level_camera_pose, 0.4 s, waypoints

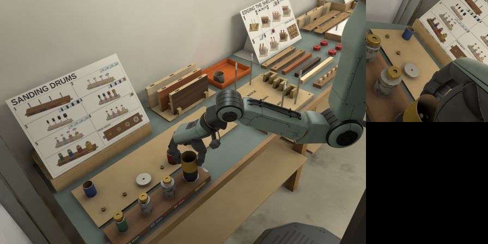R -46 703 669, -2 100 1, -93 -2 36, 47, tips 19 21 149, 31 87 150, 8 88 150, -13 52 68. Base. Camera 815, -6 63 77, 100 9 0
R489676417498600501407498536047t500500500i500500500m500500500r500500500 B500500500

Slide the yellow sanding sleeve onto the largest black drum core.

R488682417498600501407498536032t501509498i500495498m500495499r500499500
